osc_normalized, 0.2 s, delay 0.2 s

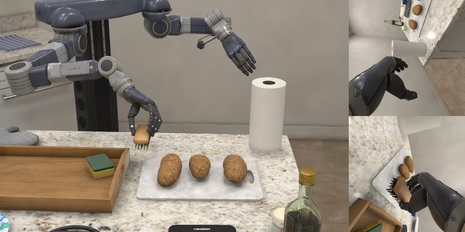R 596 -265 121, 46 -44 -77, 69 73 0, 40, tips 15 18 124, 21 73 126, 4 74 125, -12 67 122, -28 69 109. L 545 265 202, 50 44 -75, -70 71 -5, 79, tips 15 0 125, 21 -94 125, 4 -94 125, -12 -94 122, -28 -94 107. Camera 1719 -1094 761, -70 60 -39, 65 76 -1

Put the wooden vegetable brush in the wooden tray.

[-0.053, -0.284, 0.001, -0.012, -0.005, -0.086, 0.47, 0.000, 0.000, 0.000, 0.000, 0.000, 0.000, 0.000, 0.000, 0.000, 0.000, 0.000, 0.000, 0.000, 0.000, 0.000, 0.000, 0.000, 0.000, 0.000, 0.000, 0.000, -0.65, 0.000, 0.000, 0.000, 0.000, 0.000, 0.000, 0.000, 0.000, 0.000, 0.000, 0.000, 0.000, 0.000, 0.000, 0.000]
